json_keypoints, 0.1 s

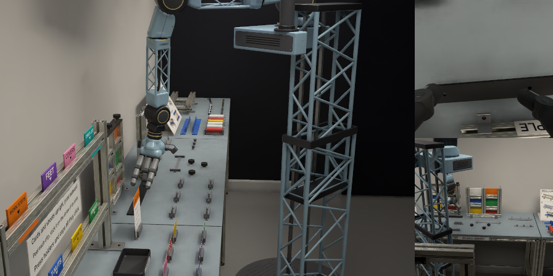R 406 483 843, 11 9 -99, -58 81 1, 95, tips 0 -65 176, 30 123 158, 0 54 178, -30 124 157. Base. Camera -1246 1717 1621, 70 -66 -28, -69 -73 1
{"arm": {"points": [393.1, 471.8, 961.7, 439.9, 436.3, 842.2, 372.5, 529.7, 843.6], "thumb": [0.0, -64.8, 176.2], "index": [30.3, 123.3, 158.3], "middle": [0.0, 53.7, 177.9], "ring": [-30.3, 124.4, 156.7]}, "base": [0.0, 0.0, 0.000]}

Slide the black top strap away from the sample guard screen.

{"arm": {"points": [382.9, 528.9, 959.5, 433.7, 504.4, 841.7, 366.1, 582.8, 841.7], "thumb": [0.0, -55.8, 176.2], "index": [30.3, 125.2, 156.9], "middle": [0.0, 49.7, 177.9], "ring": [-30.3, 124.4, 156.6]}}
